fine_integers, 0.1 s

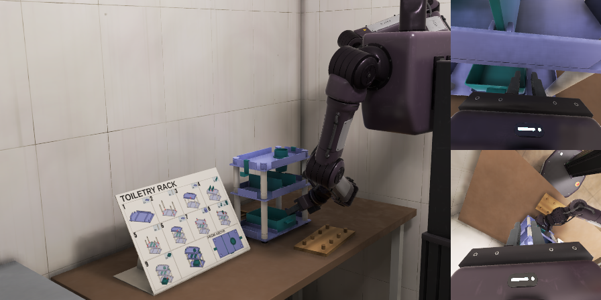R 436 -170 398, 0 0 -100, -79 61 0, 22. L 521 11 66, 81 14 -57, 17 -99 0, 22. Base. Camera -812 1303 685, 79 -58 -20, -60 -80 -3
43625,-17035,39835,-13847,28141,25,2160,52094,1074,6568,-27033,-2277,-14135,2239,0,0,0

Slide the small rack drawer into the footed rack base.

43583,-17025,39857,-13844,28134,-3,2160,49018,655,8667,-27010,-2287,-14135,2239,5,-11,2
